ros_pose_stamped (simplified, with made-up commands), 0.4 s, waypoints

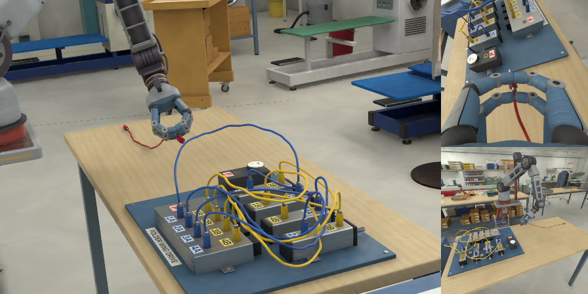R 637 67 125, 4 -72 -69, -96 17 -24, 0, tips 18 -4 131, 18 4 132, -18 7 130, -18 -8 130. Base. Camera 151 -1615 661, 32 89 -31, 93 -36 -7
pose: {position: {x: 0.6371, y: 0.0669, z: 0.1254}, orientation: {x: 0.554, y: -0.735, z: 0.327, w: 0.216}}
gripper: {position: 0.0000}
thumb: {thumb_x: 0.0184, thumb_y: -0.0044, thumb_z: 0.1309}
index: {index_x: 0.0184, index_y: 0.0043, index_z: 0.1317}
middle: {middle_x: -0.0184, middle_y: 0.0072, middle_z: 0.1303}
ring: {ring_x: -0.0184, ring_y: -0.0077, ring_z: 0.1303}
base: {forward: 0.0000, left: 0.0000, turn_left: 0.000}

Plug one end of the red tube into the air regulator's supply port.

pose: {position: {x: 0.6504, y: 0.0313, z: 0.1927}, orientation: {x: 0.304, y: -0.871, z: 0.376, w: 0.085}}
thumb: {thumb_x: 0.0184, thumb_y: 0.0200, thumb_z: 0.1076}
index: {index_x: 0.0184, index_y: -0.0314, index_z: 0.0930}
middle: {middle_x: -0.0184, middle_y: -0.0271, middle_z: 0.0966}
ring: {ring_x: -0.0184, ring_y: 0.0263, ring_z: 0.0966}
base: {forward: 0.0000, left: 0.0001, turn_left: 0.000}
